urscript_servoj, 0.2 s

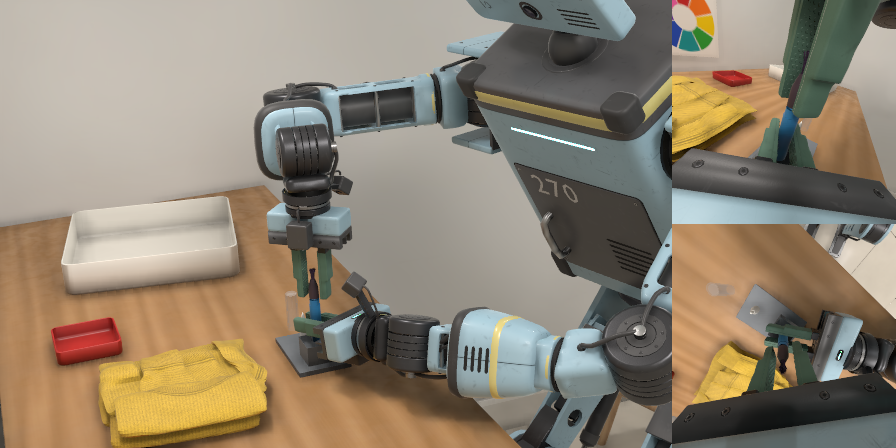R joints 119 29 -84 96 -91 95 -148, 528 -120 120, 0 0 -100, -56 83 0, 24. L joints 85 18 -78 86 128 -15 107, 532 -139 61, 19 -97 -13, -98 -20 0, 14. Torso joints 356. Base. Camera 1291 1120 739, -51 -79 -34, -82 56 -6
servoj([2.0704, 0.5092, -1.4600, 1.6678, -1.5907, 1.6664, -2.5754]) # right
rq_move(199) # right
servoj([1.4756, 0.3222, -1.3587, 1.5022, 2.2254, -0.2557, 1.8749]) # left
rq_move(222) # left
set_torso([0.356])
set_base([0.000, 0.000, 0.0000])

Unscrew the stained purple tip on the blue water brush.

servoj([2.0701, 0.5098, -1.4583, 1.6680, -1.5906, 1.6668, -2.0873]) # right
servoj([1.4735, 0.3214, -1.3572, 1.5006, 2.2254, -0.2569, 1.8732]) # left
rq_move(254) # left
